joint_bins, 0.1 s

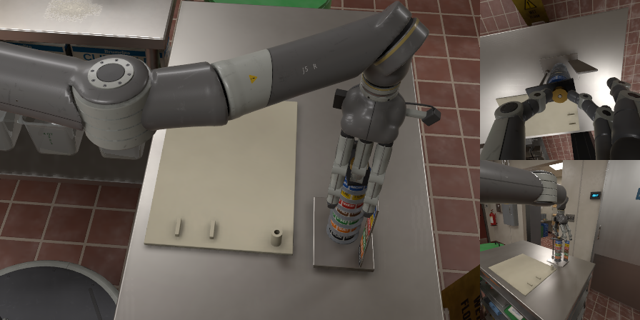R joints 51 86 89 51 129 -111 -14, 726 -321 244, 0 0 -100, -65 -76 0, 26, tips 0 -26 176, 30 95 177, 0 24 178, -30 95 176. Torso joints 982. Base. Camera 233 -884 1137, 26 57 -78, 91 -41 1

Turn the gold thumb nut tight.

128 124 120 128 134 134 164 19 128 128 128 128 128 128 128 128 128 128 128 128 128 128 128 128
